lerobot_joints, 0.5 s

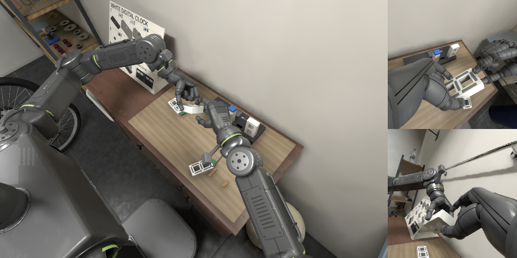R joints 65 55 -69 120 134 -10 -29, 467 -12 254, 3 85 -52, 55 43 72, 20, tips 13 16 104, 13 62 105, 5 36 62, -8 33 56, -18 33 50. L joints 80 45 -69 104 106 -66 65, 472 37 226, -54 -63 -56, -83 30 46, 25, tips 13 -13 105, 13 -63 105, 5 -38 53, -8 -36 47, -18 -35 43. Torso joints 661. Base. Camera 244 -268 696, 32 42 -85, 70 -71 -9
{"right_j1.pos": 64.7, "right_j2.pos": 55.4, "right_j3.pos": -69.4, "right_j4.pos": 120.0, "right_j5.pos": 133.8, "right_j6.pos": -10.0, "right_j7.pos": -28.9, "right_grip.pos": 25, "right_thumb_x.pos": 13.0, "right_thumb_y.pos": 16.4, "right_thumb_z.pos": 104.1, "right_index_x.pos": 12.8, "right_index_y.pos": 62.2, "right_index_z.pos": 105.4, "right_middle_x.pos": 5.4, "right_middle_y.pos": 36.2, "right_middle_z.pos": 61.9, "right_ring_x.pos": -8.1, "right_ring_y.pos": 33.4, "right_ring_z.pos": 55.6, "right_little_x.pos": -18.2, "right_little_y.pos": 33.1, "right_little_z.pos": 49.6, "left_j1.pos": 79.8, "left_j2.pos": 45.0, "left_j3.pos": -69.1, "left_j4.pos": 104.3, "left_j5.pos": 105.6, "left_j6.pos": -66.0, "left_j7.pos": 64.6, "left_grip.pos": 31, "left_thumb_x.pos": 12.9, "left_thumb_y.pos": -13.0, "left_thumb_z.pos": 104.5, "left_index_x.pos": 13.4, "left_index_y.pos": -63.2, "left_index_z.pos": 105.3, "left_middle_x.pos": 5.2, "left_middle_y.pos": -37.8, "left_middle_z.pos": 53.0, "left_ring_x.pos": -8.1, "left_ring_y.pos": -35.6, "left_ring_z.pos": 47.0, "left_little_x.pos": -18.4, "left_little_y.pos": -35.2, "left_little_z.pos": 42.5, "t1.pos": 661.1, "forward.pos": 0.0, "left.pos": 0.0, "turn_left.pos": 0.0}

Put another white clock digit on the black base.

{"right_j1.pos": 64.6, "right_j2.pos": 54.6, "right_j3.pos": -70.2, "right_j4.pos": 119.8, "right_j5.pos": 132.9, "right_j6.pos": -8.9, "right_j7.pos": -28.9, "right_grip.pos": 25, "right_thumb_x.pos": 12.9, "right_thumb_y.pos": 16.3, "right_thumb_z.pos": 104.1, "right_index_x.pos": 12.0, "right_index_y.pos": 62.1, "right_index_z.pos": 105.1, "right_middle_x.pos": 5.4, "right_middle_y.pos": 36.2, "right_middle_z.pos": 62.0, "right_ring_x.pos": -8.1, "right_ring_y.pos": 33.2, "right_ring_z.pos": 55.5, "right_little_x.pos": -18.0, "right_little_y.pos": 33.1, "right_little_z.pos": 49.5, "left_j1.pos": 79.8, "left_j2.pos": 45.0, "left_j3.pos": -69.1, "left_j4.pos": 104.3, "left_j5.pos": 105.6, "left_j6.pos": -66.0, "left_j7.pos": 64.6, "left_grip.pos": 12, "left_thumb_x.pos": 13.8, "left_thumb_y.pos": -30.4, "left_thumb_z.pos": 101.3, "left_index_x.pos": 15.0, "left_index_y.pos": -46.3, "left_index_z.pos": 101.4, "left_middle_x.pos": 5.2, "left_middle_y.pos": -37.8, "left_middle_z.pos": 52.9, "left_ring_x.pos": -8.2, "left_ring_y.pos": -34.8, "left_ring_z.pos": 47.7, "left_little_x.pos": -18.1, "left_little_y.pos": -35.2, "left_little_z.pos": 42.5, "t1.pos": 661.1, "forward.pos": 0.1, "left.pos": 0.0, "turn_left.pos": 0.0}
